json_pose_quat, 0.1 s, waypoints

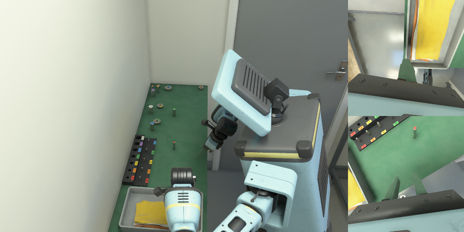R 368 -85 120, 49 2 -87, 1 -100 -1, 35. L 304 309 152, 0 0 -100, 17 -99 0, 0. Base. Camera 27 951 1148, 34 -72 -60, -90 -43 0
{"right": {"position": [0.368, -0.085, 0.120], "rotation": [0.007, -0.968, -0.001, -0.253], "gripper": 0.035}, "left": {"position": [0.304, 0.309, 0.152], "rotation": [0.001, 0.997, 0.083, 0.000], "gripper": 0.000}, "base": [0.000, 0.000, 0.000]}

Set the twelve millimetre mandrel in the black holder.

{"right": {"position": [0.368, -0.084, 0.119], "rotation": [0.008, -0.967, -0.004, -0.254]}, "left": {"rotation": [0.000, 0.996, 0.084, -0.001]}, "base": [0.051, -0.065, 0.111]}
